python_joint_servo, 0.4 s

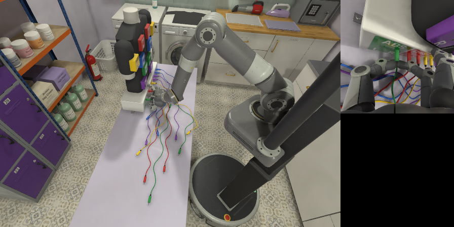R joints -33 52 1 116 39 -44 47, 639 291 41, 73 15 -66, 61 -58 54, 0, tips 0 -13 158, 30 95 176, 0 9 160, -30 95 176. Torso joints 860. Base. Camera -99 689 887, 51 -39 -76, -58 -81 3
arm.servo_j([-0.568, 0.913, 0.020, 2.021, 0.685, -0.773, 0.815])
arm.gripper.move(0.000)
arm.move_thumb(0.000, -0.013, 0.158)
arm.move_index(0.030, 0.095, 0.176)
arm.move_middle(0.000, 0.009, 0.160)
arm.move_ring(-0.030, 0.095, 0.176)
torso.move(0.860)
base.move(0.000, 0.000, 0.000)

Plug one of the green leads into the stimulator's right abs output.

arm.servo_j([-0.563, 0.910, 0.022, 2.026, 0.678, -0.778, 0.821])
arm.gripper.move(0.013)
arm.move_thumb(0.000, -0.020, 0.158)
arm.move_index(0.030, 0.124, 0.158)
arm.move_middle(0.000, 0.018, 0.160)
arm.move_ring(-0.030, 0.121, 0.160)
